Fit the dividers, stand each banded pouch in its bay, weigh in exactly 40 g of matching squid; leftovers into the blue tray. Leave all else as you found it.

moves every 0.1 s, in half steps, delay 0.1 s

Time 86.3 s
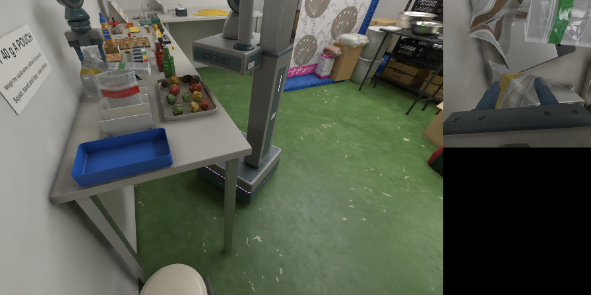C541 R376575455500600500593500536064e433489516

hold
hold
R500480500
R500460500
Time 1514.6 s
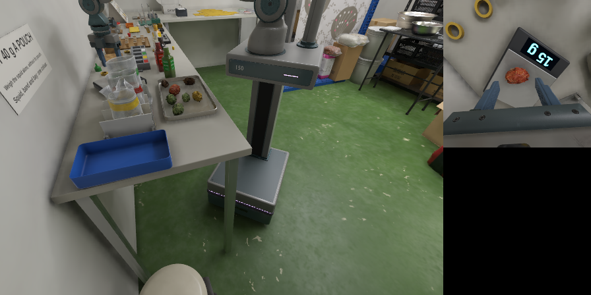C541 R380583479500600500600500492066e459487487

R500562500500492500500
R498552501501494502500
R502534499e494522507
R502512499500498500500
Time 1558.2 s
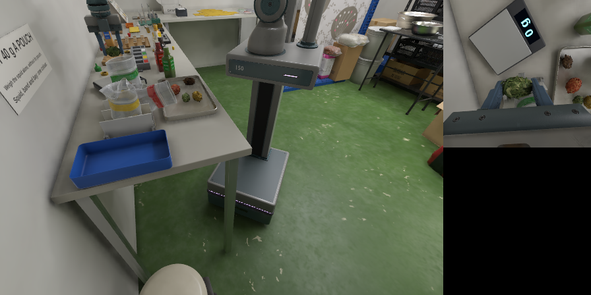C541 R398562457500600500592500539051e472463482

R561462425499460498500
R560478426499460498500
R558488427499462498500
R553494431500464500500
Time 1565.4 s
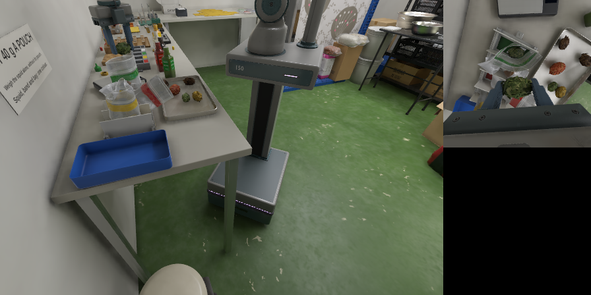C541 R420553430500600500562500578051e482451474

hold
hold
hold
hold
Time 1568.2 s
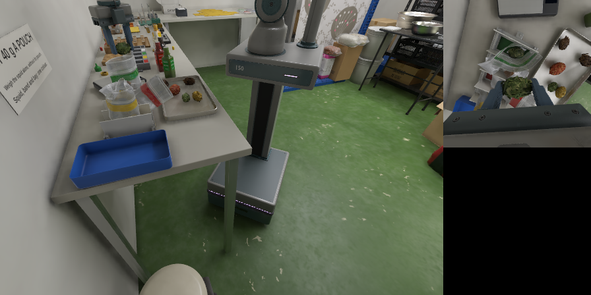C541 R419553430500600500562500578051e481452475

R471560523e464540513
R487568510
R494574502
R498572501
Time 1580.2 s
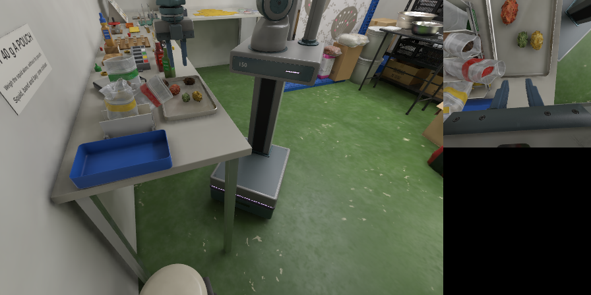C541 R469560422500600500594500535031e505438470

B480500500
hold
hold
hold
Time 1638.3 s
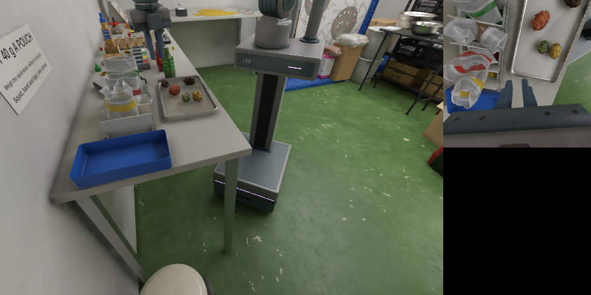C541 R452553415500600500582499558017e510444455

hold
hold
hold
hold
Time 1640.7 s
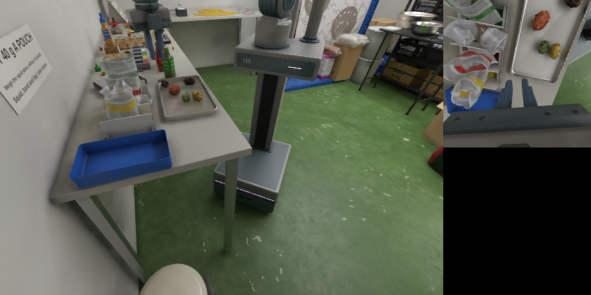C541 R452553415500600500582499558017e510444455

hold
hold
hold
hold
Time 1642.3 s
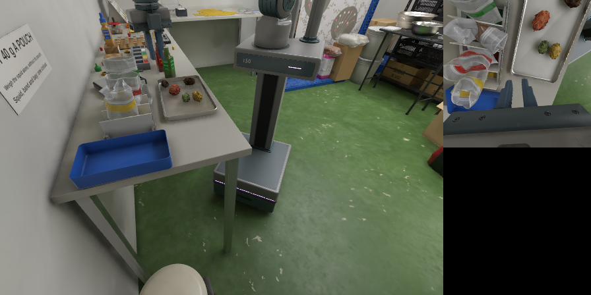C541 R452553415500600500582499558017e510444455

hold
hold
hold
hold
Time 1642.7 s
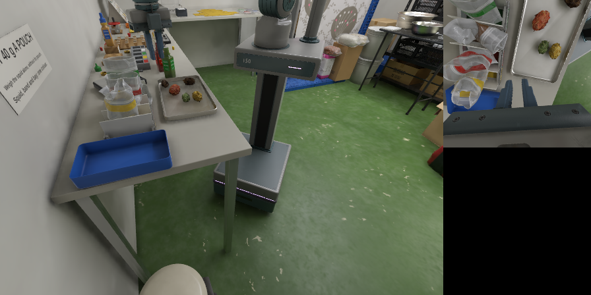C541 R452553415500600500582499558017e510444455

hold
hold
hold
hold
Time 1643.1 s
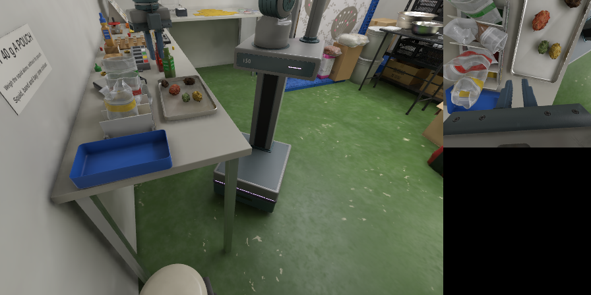C541 R452553415500600500582499558017e510444455

hold
hold
hold
hold
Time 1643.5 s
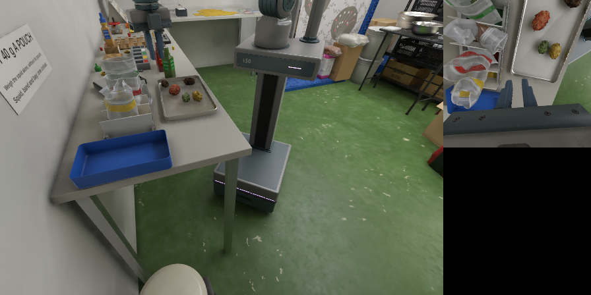C541 R452553415500600500582499558017e510444455

hold
hold
hold
hold
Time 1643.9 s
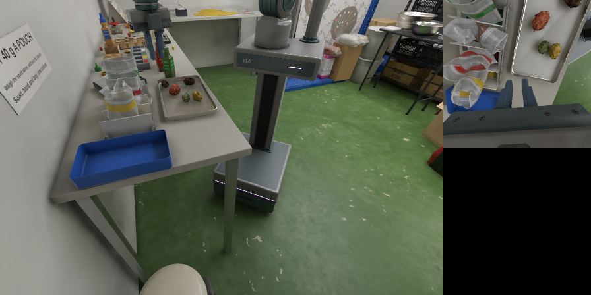C541 R452553415500600500582499558017e510444455

hold
hold
hold
hold
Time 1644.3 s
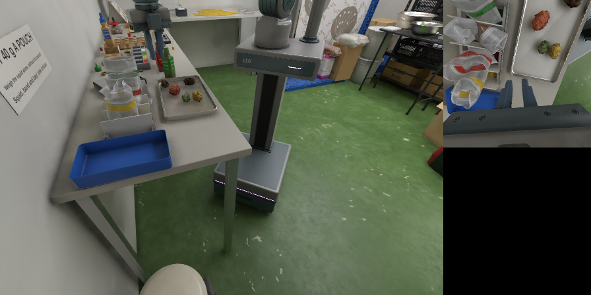C541 R452553415500600500582499558017e510444455

hold
hold
hold
hold
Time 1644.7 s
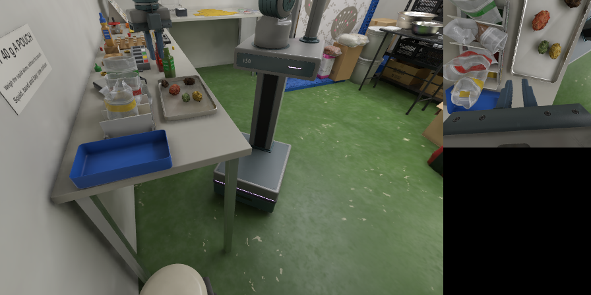C541 R452553415500600500582499558017e510444455

hold
hold
hold
hold
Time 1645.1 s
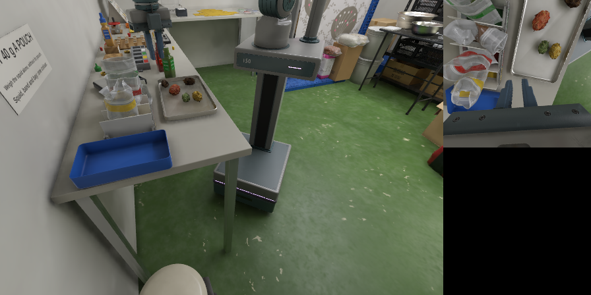C541 R452553415500600500582499558017e510444455

hold
R500502500499504503500
R499508498499508503500
R499512494497514503500
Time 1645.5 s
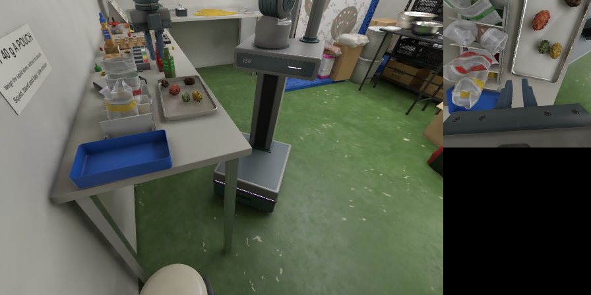C541 R452554415499600500583501556017e511443455

R498518490497520503500
R499522487495528504500
R499526487493534505500
R497530488492540506500
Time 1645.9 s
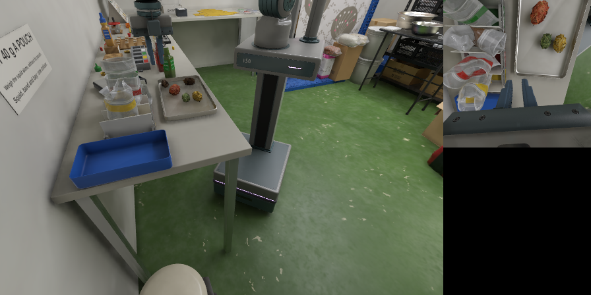C541 R452558413497600498591504542017e511444453

R496534486490546507500
R496536486490552507500e495510485
R495538485488556507500e495510485
R494540487486560508500e495512483
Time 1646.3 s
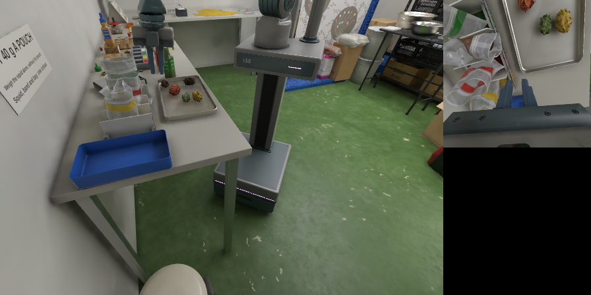C541 R451565411491599493599510509017e510446450

R494542487483566507500e498514479
R495542489482570508500e499514477
R492540492480572509500e500514476
R491540495477574508500e500516474
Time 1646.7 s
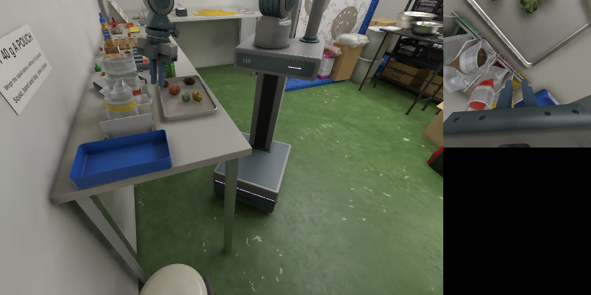C541 R450573408481597489592514462017e510449446

R493538499474576509500e501516473
R492536501472578510500e501516473
R492532506470578511500e503518472
R489530509467578510500
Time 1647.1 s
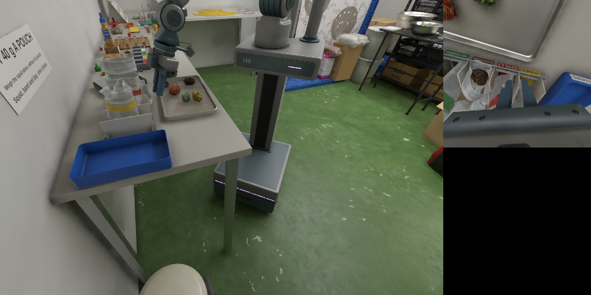C541 R448581408467593485558507419017e510452441

R488526514465578511500
R487522516464574511500e505520472
R489518520464572511500e509520470
R491512519460568513500e509520470
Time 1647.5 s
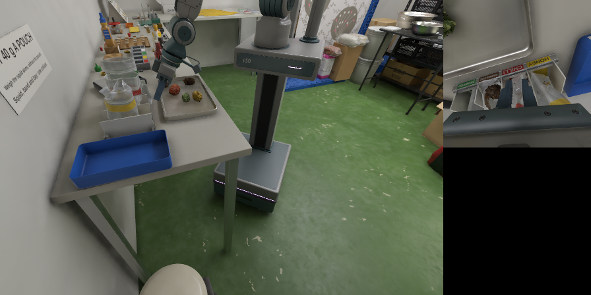C541 R445586411451586485508487401017e510456435

R489506524460566513500e508518473
R491502524458560514500e509518474
R489500524459556516500e509520474
R493498525459550516500e509518476
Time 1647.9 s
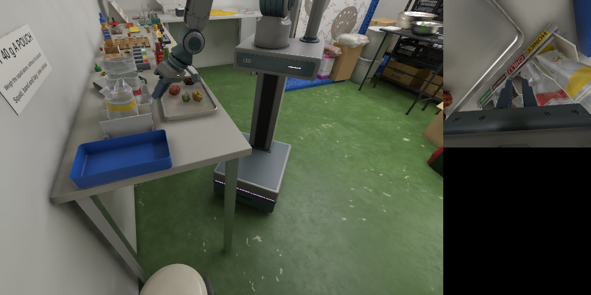C541 R443587416437577487468459415017e512460430

R491492526461546515500e510516478
R492490523462542514500e510516478
R494488522464536513500e509514481
R497488519467530514500e508514483
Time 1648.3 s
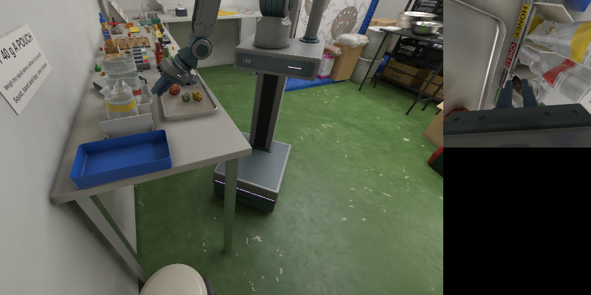C541 R442585421426566489451435442017e514463425

R497488519471526513500e506512484
R498488516474522511500e507510486
R499490513478518510500e508508488
R498492512482514508500e507508491
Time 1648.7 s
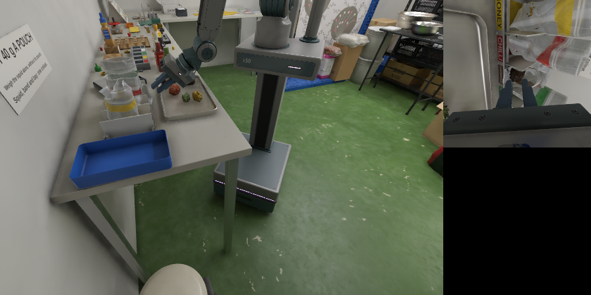C541 R441583425418557490449421466017e515465422

R497492508485510506500e503508492
R500494504491506504500
R501498502496504502500
hold
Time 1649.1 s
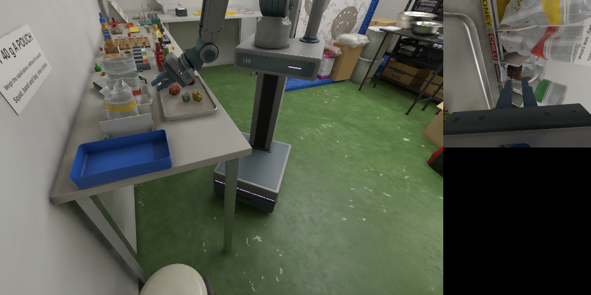C541 R441581426416553490450416477017e516467421

hold
hold
hold
hold
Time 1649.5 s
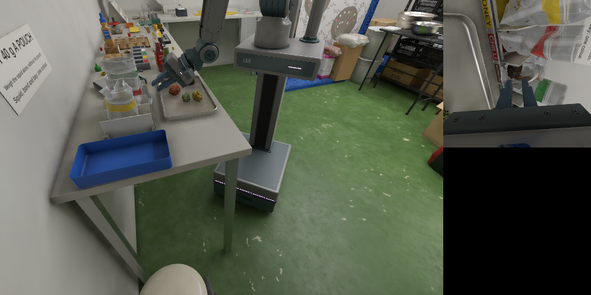C541 R441581426416553491450416477017e516467421

hold
hold
hold
hold
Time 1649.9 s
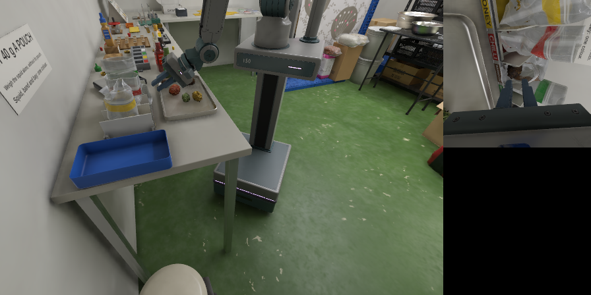C541 R441581426416553491450417477017e516467421

hold
hold
hold
hold
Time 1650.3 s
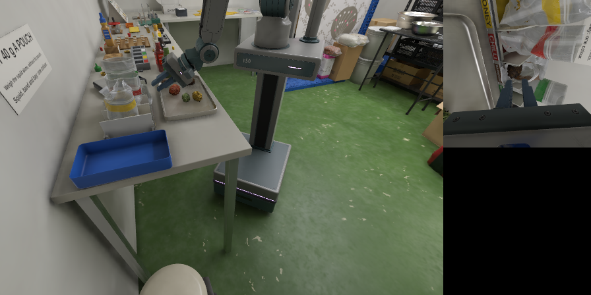C541 R441581426416553491450417477017e516467421

hold
hold
hold
hold
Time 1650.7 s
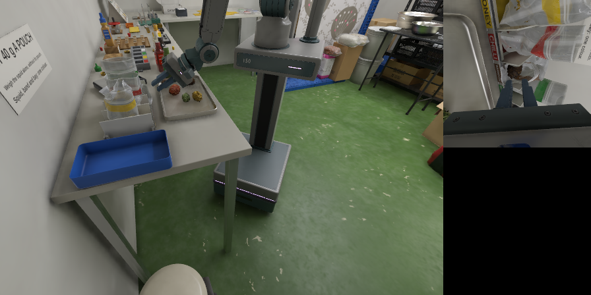C541 R441581426416553491450417477017e516467421

hold
hold
hold
hold
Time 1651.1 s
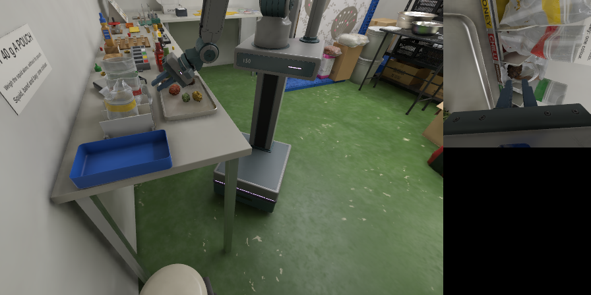C541 R441581426416553491450417477017e516467421

hold
hold
R491502493497502514494
R479504487497504528500
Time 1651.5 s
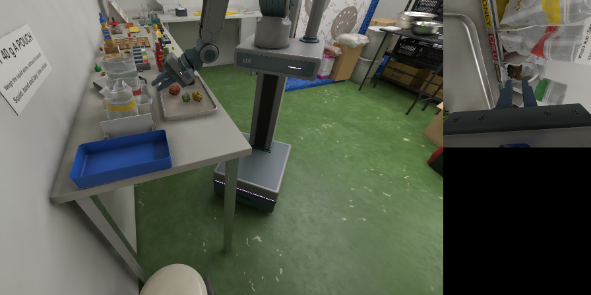C541 R441581426415552491451416477017e516467421

R473508483497504529500
R470506487498504525500
R466508493
R465510495
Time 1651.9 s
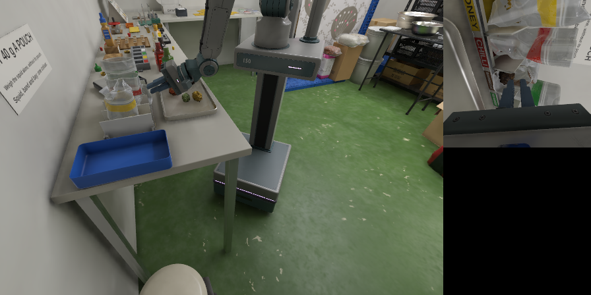C541 R435582423407535492467408480011e516478413

R464512498
R464512498
R462512499
R467512499
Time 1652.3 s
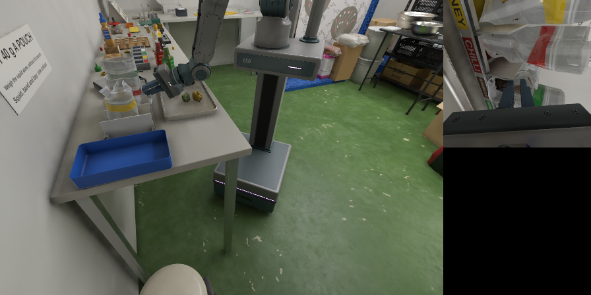C541 R428585423407535493467408480011e512482413

R480506498
R493502499
R500500500501500502500
hold
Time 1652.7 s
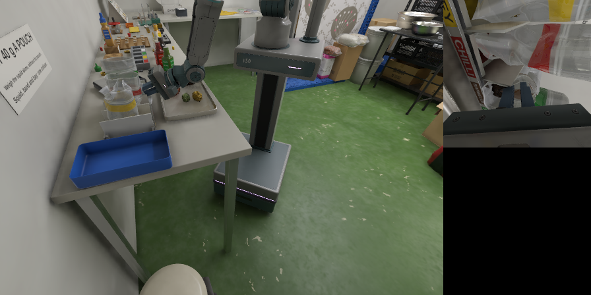C541 R424586422407535493467408480011e509484414

hold
hold
hold
hold
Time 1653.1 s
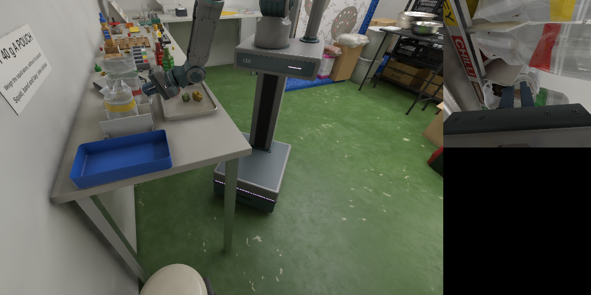C541 R424586422406534493468408480011e510485413

hold
hold
hold
hold
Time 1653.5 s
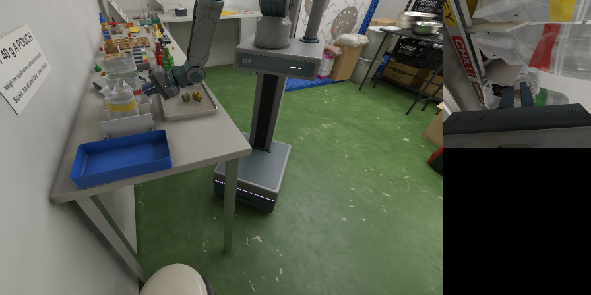C541 R424586422406534493468408480011e510485413

hold
hold
hold
hold
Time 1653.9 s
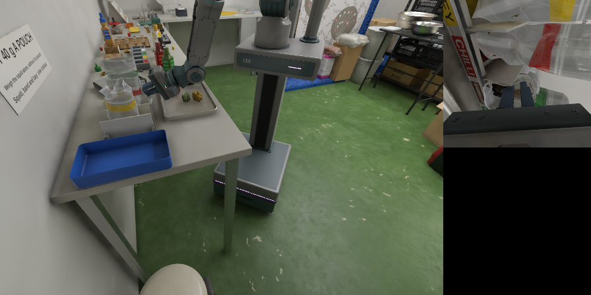C541 R424586422406534493468408480011e510485413

hold
hold
hold
hold
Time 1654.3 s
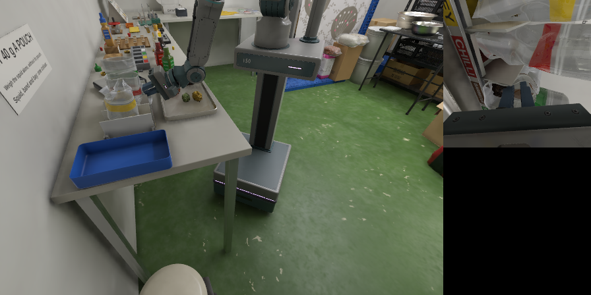C541 R424586422406534493468408480011e510485413

hold
hold
hold
hold
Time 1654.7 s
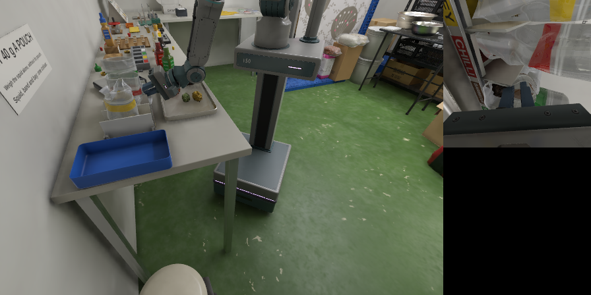C541 R424586422406534493468408480011e510485413

hold
hold
hold
hold
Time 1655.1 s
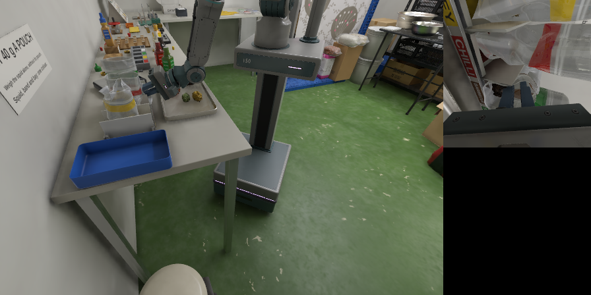C541 R424586422406534493468408480011e510485413

hold
hold
hold
hold
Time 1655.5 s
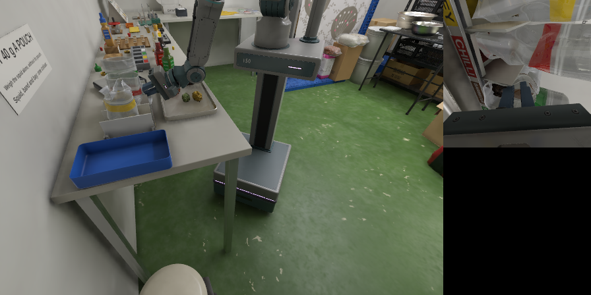C541 R424586422406534493468408480011e510485413

hold
hold
hold
hold
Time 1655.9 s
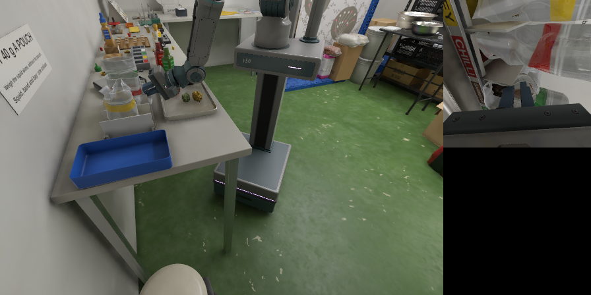C541 R424586422406534493468408480011e510485413

hold
hold
hold
hold
